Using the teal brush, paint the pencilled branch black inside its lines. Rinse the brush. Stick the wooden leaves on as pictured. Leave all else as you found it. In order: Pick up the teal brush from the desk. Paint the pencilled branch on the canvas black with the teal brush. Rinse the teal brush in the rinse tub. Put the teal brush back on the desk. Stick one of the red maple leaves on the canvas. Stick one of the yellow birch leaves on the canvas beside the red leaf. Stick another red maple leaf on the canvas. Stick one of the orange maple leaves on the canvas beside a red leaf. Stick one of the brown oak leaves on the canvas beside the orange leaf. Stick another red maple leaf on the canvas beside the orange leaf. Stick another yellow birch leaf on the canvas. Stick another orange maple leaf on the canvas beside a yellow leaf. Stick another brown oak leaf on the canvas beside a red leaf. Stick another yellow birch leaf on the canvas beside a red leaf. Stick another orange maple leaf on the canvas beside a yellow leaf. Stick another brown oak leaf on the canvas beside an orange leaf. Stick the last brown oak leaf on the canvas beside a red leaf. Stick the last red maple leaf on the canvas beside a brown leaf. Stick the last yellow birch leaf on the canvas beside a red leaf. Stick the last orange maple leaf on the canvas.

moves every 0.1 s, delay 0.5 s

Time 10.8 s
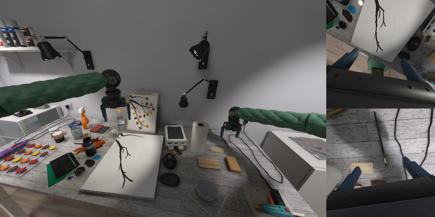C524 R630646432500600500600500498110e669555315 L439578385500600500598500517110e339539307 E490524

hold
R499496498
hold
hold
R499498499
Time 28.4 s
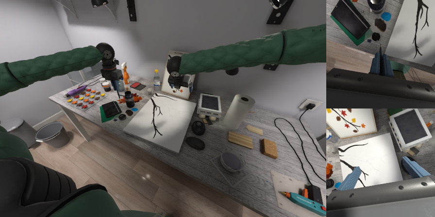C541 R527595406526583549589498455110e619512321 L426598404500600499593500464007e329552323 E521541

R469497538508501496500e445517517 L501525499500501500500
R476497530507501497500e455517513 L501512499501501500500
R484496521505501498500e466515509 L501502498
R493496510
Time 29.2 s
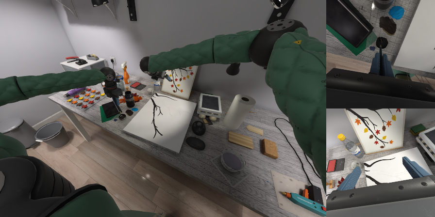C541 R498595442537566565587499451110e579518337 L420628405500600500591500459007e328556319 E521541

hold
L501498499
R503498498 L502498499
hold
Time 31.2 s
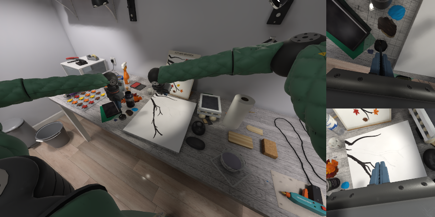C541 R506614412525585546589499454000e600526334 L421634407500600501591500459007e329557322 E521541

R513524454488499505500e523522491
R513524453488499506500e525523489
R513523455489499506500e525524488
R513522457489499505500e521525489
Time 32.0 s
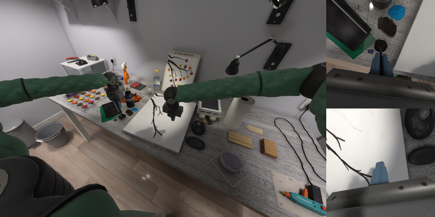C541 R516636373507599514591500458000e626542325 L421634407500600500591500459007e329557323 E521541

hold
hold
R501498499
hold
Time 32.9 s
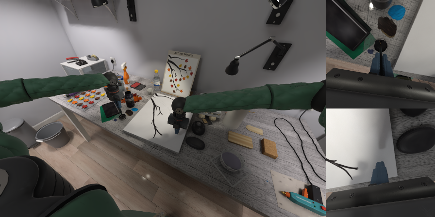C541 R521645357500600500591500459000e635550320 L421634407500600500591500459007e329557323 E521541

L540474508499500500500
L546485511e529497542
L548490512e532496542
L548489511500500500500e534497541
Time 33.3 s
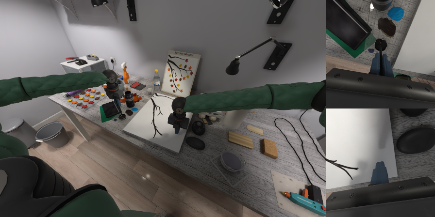C541 R521645357500600500591500459000e635550319 L421629407500600500591500459007e329556322 E521541

L547490510e536499539
L549489511500500500500e538500539
L549489511e541498538
L549489511
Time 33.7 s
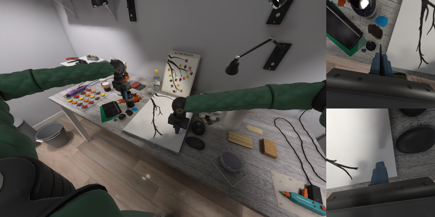C541 R521645357500600500591500459000e635550319 L437618411500600499591500459007e337555334 E521541

L549490511500501500500
L548491510
L548490511499500500500
L548489511e547497529
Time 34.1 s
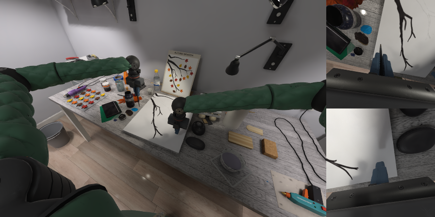C541 R521645357500600500591500459000e635550319 L455614415499600499591500459007e351553350 E521541

L548489511e548496527
L541491508e543497522
L530493506
L518494503500500500500
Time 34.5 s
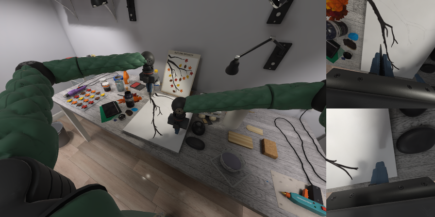C541 R520645357500600500591500459000e634550319 L479610421499600498591500458007e367552363 E521541

L507496500
hold
hold
hold
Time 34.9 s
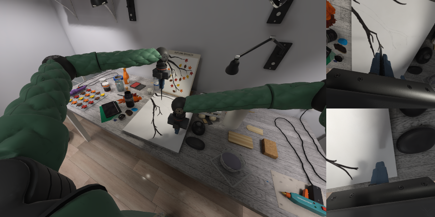C541 R520645357500600500591500459000e634550319 L497606426499600497591500459007e385549373 E521541

hold
hold
hold
L501498498
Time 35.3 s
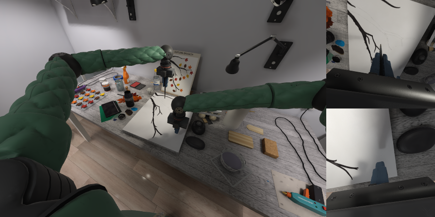C541 R520643357500600500591500459000e634549319 L503604427499600497591500459007e389548375 E521541

hold
hold
hold
R502507499 L494502507501502500500
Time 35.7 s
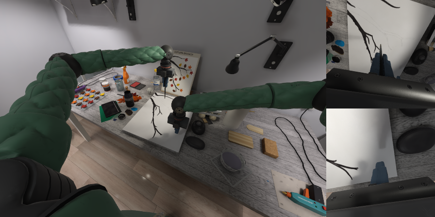C541 R520643357500600500591500459000e634549319 L503604427499600497591500459007e389548375 E521541

R503516498 L487506517501503500500
R503522498 L480511528501505500500
R503522499 L475513535501507500500
R503518499 L472514539501508500500e502509501
R502510499 L472514538502507500500e504507502
R501506498 L471513538502507500500e506507503
R500504498 L472513537502508500500
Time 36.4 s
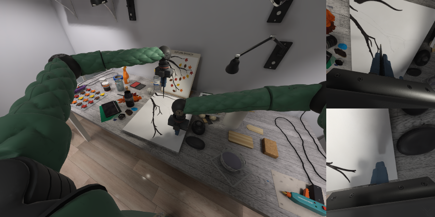C541 R521648357500600500591500459000e634551319 L500606433499600497590500456007e388549375 E521541

R500502499 L472515539502508500500
L475516535501507500500
L484518522501504500500
L493518510501502500500
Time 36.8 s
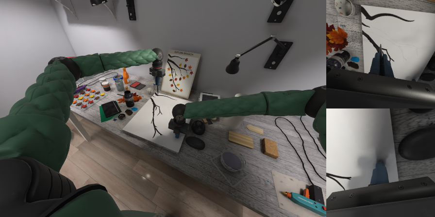C541 R522656356500600500591500459000e634556319 L488614450499600498584500446007e387551374 E521541

L499510502
L501502499
hold
hold
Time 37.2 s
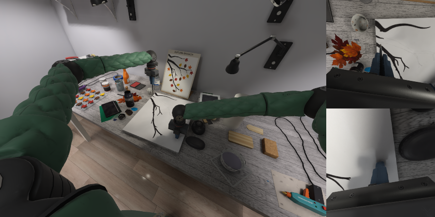C541 R522656356500600500591500459000e634557319 L476621466499600499577500437007e388555375 E521541

hold
hold
R500501499 L498502500
R500502499 L496507501e508504503
L497508501
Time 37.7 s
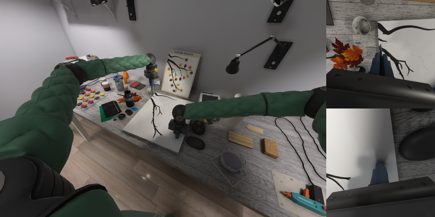C541 R522656356500600500591500459000e634557319 L475626468499600500577501436007e389558375 E521541

L499505500
hold
L500499499
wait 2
L503500497
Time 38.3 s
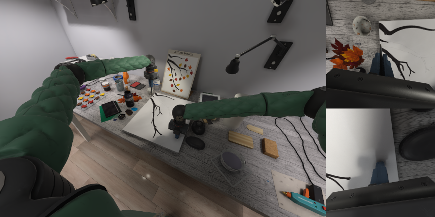C541 R522656356500600500591500459000e634557319 L474629469499600500577501436007e389558375 E521541

L506501495499500500500
L509501492499499500500
L511501489499498500500
L512501488499496499500
L513501489499495499500
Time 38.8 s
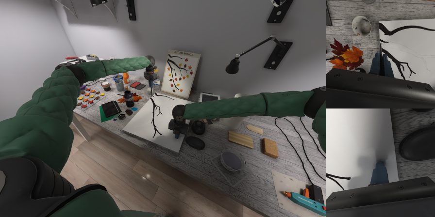C541 R522657356500600500591500459000e634558319 L474630469499600500577501436007e389558375 E521541

L513501490499496498500
L513500490
L513500489499502499500
L513500489499504500500
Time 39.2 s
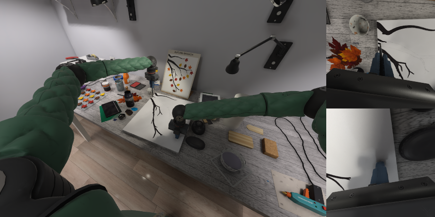C541 R522657357500600500591500459000e634558319 L477630467498600501578502437007e390559375 E521541

L512500489499506499500e510502504
L511501489499507499500
L511500489499507499500
L512500489499507499500
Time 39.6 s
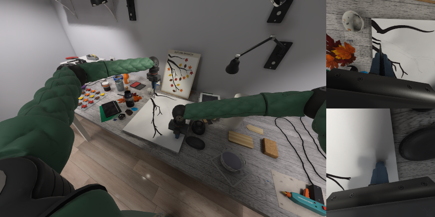C541 R522657357500600500591500459000e634558319 L481630463499600500581501441007e390559376 E521541

L512500488499508499500
L511500488499509499500
L510500487499509500500
L510500487499508500500
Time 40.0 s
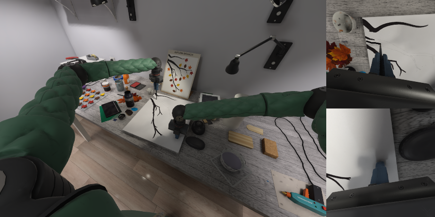C541 R522657357500600500591500459000e634558319 L486630459498600500576501435007e391559376 E521541

L509500488
L508500490
L505500493
L503500495
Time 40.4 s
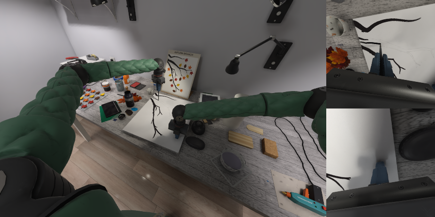C541 R522657357500600500591500459000e634558319 L490630455499600500568501426007e392559377 E521541

L505496494
L508493490499501499500e509499504
L512494487500501500500
R501502499 L514498485
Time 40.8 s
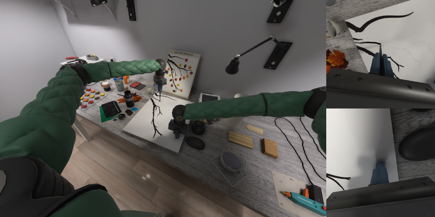C541 R522657357500600500591500459000e634558319 L494630451498600500562501422007e392559377 E521541

L510502489
L504504496
L500503499
hold
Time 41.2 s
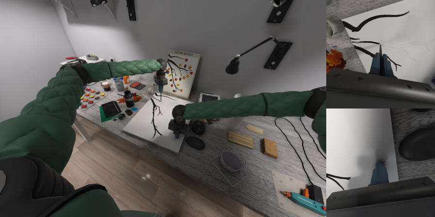C541 R522657356500600500591500459000e634558319 L496629449499600499562500421007e393558377 E521541

L498500501500501500500
L496500505
L493500509500502500500
L491500510501503500500
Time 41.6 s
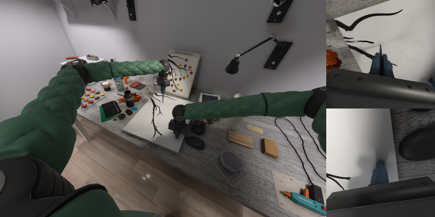C541 R522657357499600500591500459000e634558319 L499630445499600500562501421007e394559377 E521541

L491500511
L491500511501501501500
L491500511501500501500
L491500511501498501500
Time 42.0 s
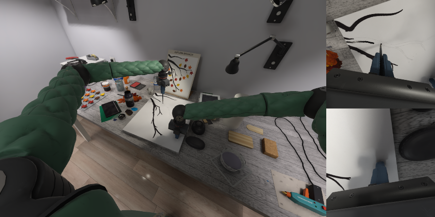C541 R522657357499600500591501459000e634558319 L499630446499600499561500421007e394559377 E521541

L491500510501497501500e509501504
L492500508501497501500
hold
hold
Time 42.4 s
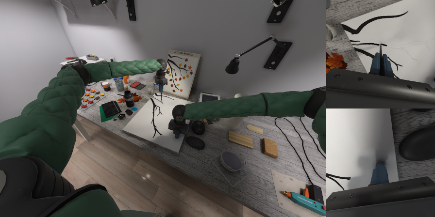C541 R522657357500600500591500459000e634558319 L495630451500600499558499419007e393559377 E521541

L499500500
hold
L499498500
L498489499
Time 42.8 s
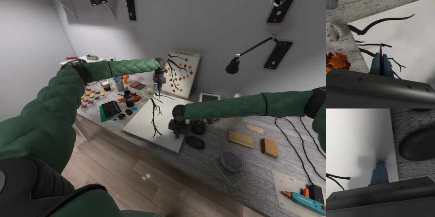C541 R522656357499600500591501459000e634558319 L492630455500600499561499421007e393558377 E521541

L495479496
L482478485
L468485475500499500500e468496485
L459493470e462498481
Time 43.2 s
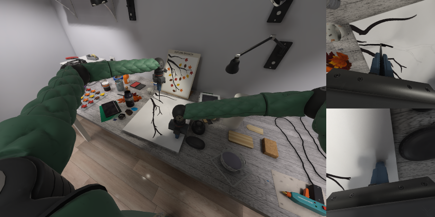C541 R522656357499600500591500459000e634558319 L491630456500600499562499421007e393559377 E521541

L457498468499499500500e462501479
L457502468e464504478
L457501469499499500500e464503476
L457501468e463502473
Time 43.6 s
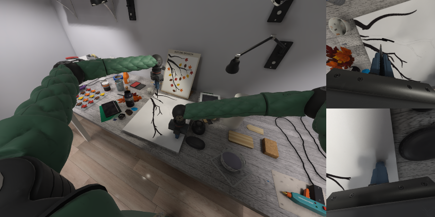C541 R521656356499600500591500459000e634557319 L485623452499600500562501421007e388556375 E521541

Re495502503 L457501467500499500500
L458501468500499500500
L457502468499499500500
L456502468499499500500
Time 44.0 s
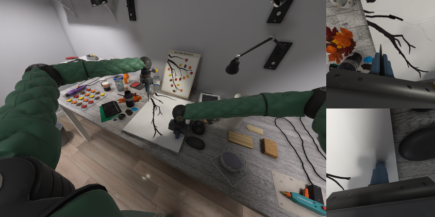C541 R522657357500600500591500459000e635558319 L467624439499600500563500422007e369556364 E521541

L457501469500499500500
L459501469500499500500
L460501470
L469500476499499500500
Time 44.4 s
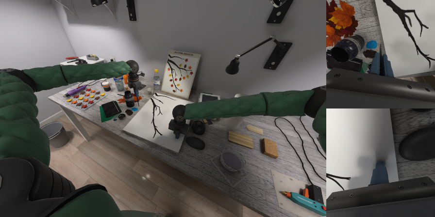C541 R522657357500600500591500459000e635557319 L448625425499600500564500423007e351555350 E521541

L478500483
L489499491
L497499497500500501500
hold
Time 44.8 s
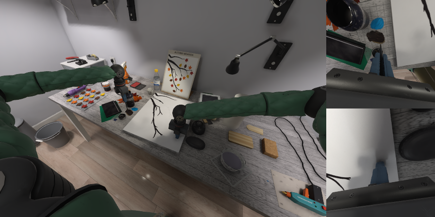C541 R522657357500600500591500459000e635557319 L431626414500600500565500424007e335556332 E521541

hold
hold
hold
L500498499
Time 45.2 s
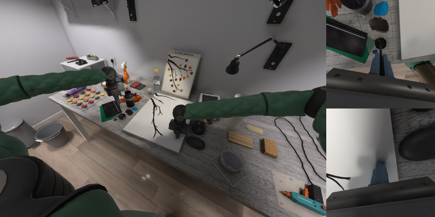C541 R523657357500600500591500459000e635557320 L421626407500600499566499425007e329556322 E521541

hold
L500498499
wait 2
L501505499
L501512499
L500515499
L500512499
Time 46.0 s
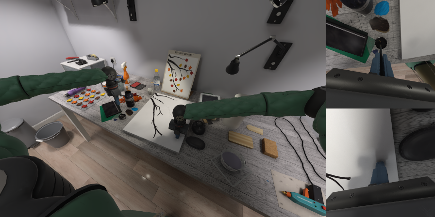C541 R522657357500600500591500459000e635557320 L421626407499600499566500425007e328556322 E521541

L501507499
L501499499
L500487499
L502478500
L514476508
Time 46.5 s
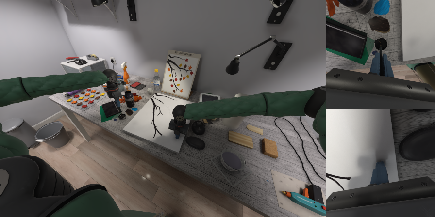C541 R522657357500600500591500459000e635557320 L421630407499600499566500425007e329557323 E521541

L527479517500499500500e519497531
L536487523e527496540
L541494527501499500500
L542498527501499500500
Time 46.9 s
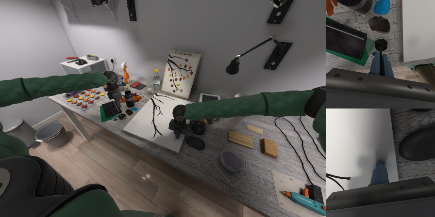C541 R522657357500600500591500459000e635557320 L421631407499600499566500425007e329557322 E521541

L541499526
L542498528501499500500
L542498528
R500502499e497506502 L543498528500499500500e543500538
